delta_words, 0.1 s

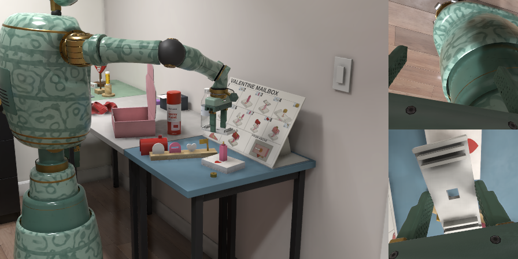R 92 558 1934, 0 100 0, -63 0 -78, 53. L -530 781 2181, 0 100 0, 55 0 -83, 110. Base. Camera 1484, 0 28 96, 100 0 0

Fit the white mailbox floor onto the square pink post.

R right 14 down 13 near 24 tipnear 1 cw 8 close 10 L right 0 B500500500
